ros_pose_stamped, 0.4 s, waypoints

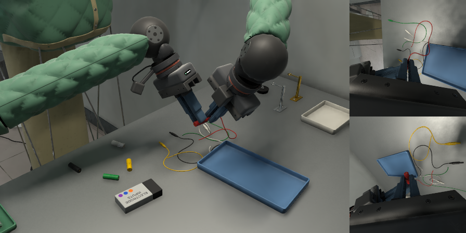R 727 -109 105, 55 15 -82, -83 16 -53, 10. L 746 -79 104, -54 3 -84, 83 -15 -54, 5. Camera 1164 -689 552, -56 64 -52, 75 66 0
right_pose: {position: {x: 0.7271, y: -0.1087, z: 0.1051}, orientation: {x: -0.634, y: 0.712, z: -0.134, w: 0.269}}
right_gripper: {position: 0.0105}
left_pose: {position: {x: 0.7460, y: -0.0787, z: 0.1036}, orientation: {x: -0.731, y: -0.621, z: 0.206, w: 0.195}}
left_gripper: {position: 0.0051}

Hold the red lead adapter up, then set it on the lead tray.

right_pose: {position: {x: 0.7275, y: -0.1056, z: 0.1048}, orientation: {x: -0.635, y: 0.711, z: -0.131, w: 0.272}}
right_gripper: {position: 0.0000}
left_pose: {position: {x: 0.7468, y: -0.0743, z: 0.1041}, orientation: {x: -0.730, y: -0.622, z: 0.210, w: 0.192}}
left_gripper: {position: 0.0004}
